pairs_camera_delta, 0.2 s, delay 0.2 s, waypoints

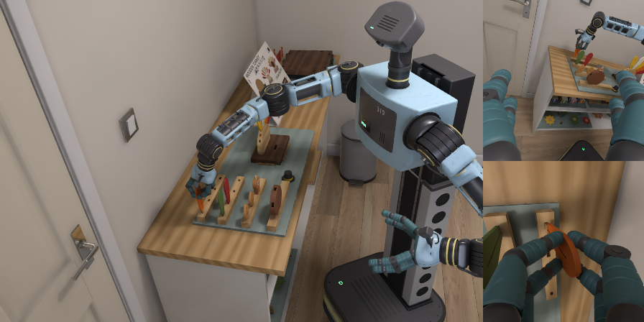R -151 111 1569, -22 71 67, -94 -35 5, 1, tips 19 -6 131, 19 11 131, -19 10 131, -19 -8 130. L 339 193 1056, -81 -4 59, 38 -81 46, 112, tips 19 66 131, 19 -66 131, -19 -66 131, -19 66 131. Base. Camera 1125, -10 -81 -58

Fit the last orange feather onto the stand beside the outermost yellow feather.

R: position x=+18 y=-70 z=-11 rotation rx=+0.3 ry=+0.1 rz=+0.0 grip=-1 thumb thumb_x=+0 thumb_y=+10 thumb_z=-4 index index_x=+0 index_y=-17 index_z=-8 middle middle_x=+0 middle_y=-15 middle_z=-7 ring ring_x=+0 ring_y=+13 ring_z=-7 | L: position x=+0 y=+0 z=+0 rotation rx=-0.1 ry=+0.0 rz=+0.0 | base forward=+0 left=+0 turn_left=+0.0
